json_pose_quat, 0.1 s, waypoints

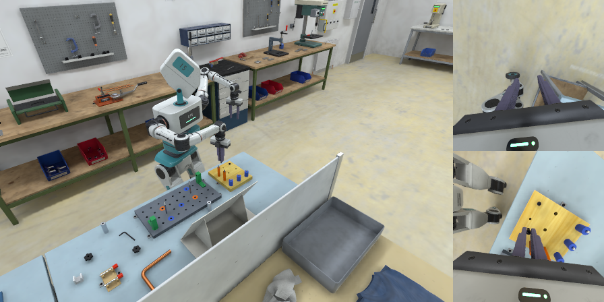R 399 -6 113, 0 0 -100, 100 9 0, 12. L 202 470 183, 0 0 -100, 98 17 0, 50. Base. Camera 1252 -1160 1147, -47 68 -56, 83 56 -2
{"right": {"position": [0.399, -0.006, 0.113], "rotation": [0.002, 0.673, 0.739, 0.001], "gripper": 0.012}, "left": {"position": [0.202, 0.470, 0.183], "rotation": [0.001, 0.643, 0.766, 0.000], "gripper": 0.050}, "base": [0.000, 0.000, 0.000]}

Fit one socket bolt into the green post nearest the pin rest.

{"right": {"position": [0.390, -0.106, 0.159], "rotation": [0.000, 0.647, 0.763, -0.002], "gripper": 0.000}, "left": {"position": [0.200, 0.470, 0.183], "rotation": [0.002, 0.647, 0.762, 0.002]}}
